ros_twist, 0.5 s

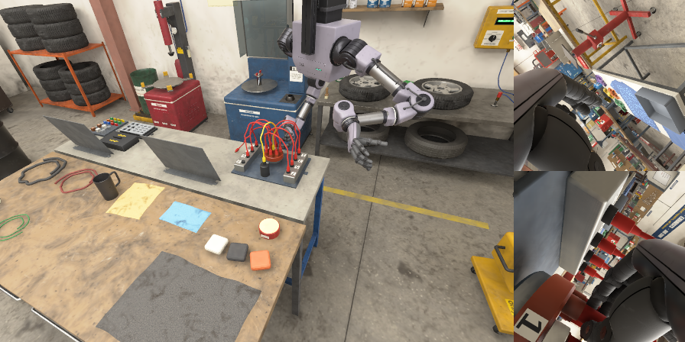R 213 -92 112, 97 16 -16, -17 98 -6, 12, tips 16 31 124, 21 58 126, 5 57 125, -12 43 56, -28 40 51. L 318 585 446, -25 95 -18, -93 -19 30, 96, tips 15 12 123, 26 -105 124, 5 -106 125, -16 -106 122, -40 -102 103. Base. Camera 1080 1016 1019, -41 -68 -61, -82 57 -8

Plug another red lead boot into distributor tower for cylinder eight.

right_twist: {linear: {x: -0.002, y: 0.000, z: -0.002}, angular: {x: 0.00, y: 0.01, z: 0.00}}
right_gripper: {position: 0.016}
right_thumb: {thumb_x: -0.002, thumb_y: -0.067, thumb_z: 0.025}
right_index: {index_x: 0.004, index_y: 0.044, index_z: 0.018}
right_middle: {middle_x: 0.000, middle_y: 0.032, middle_z: 0.015}
right_ring: {ring_x: 0.000, ring_y: 0.000, ring_z: 0.000}
right_little: {little_x: 0.000, little_y: 0.000, little_z: 0.000}
left_twist: {linear: {x: 0.000, y: 0.000, z: 0.000}, angular: {x: 0.00, y: 0.00, z: 0.00}}
left_gripper: {position: 0.096}
left_thumb: {thumb_x: 0.000, thumb_y: 0.000, thumb_z: 0.000}
left_index: {index_x: 0.000, index_y: 0.000, index_z: 0.000}
left_middle: {middle_x: 0.000, middle_y: 0.000, middle_z: 0.000}
left_ring: {ring_x: 0.000, ring_y: 0.000, ring_z: 0.000}
left_little: {little_x: 0.000, little_y: 0.000, little_z: 0.000}
cmd_vel: {linear: {x: 0.000, y: 0.000}, angular: {z: 0.000}}
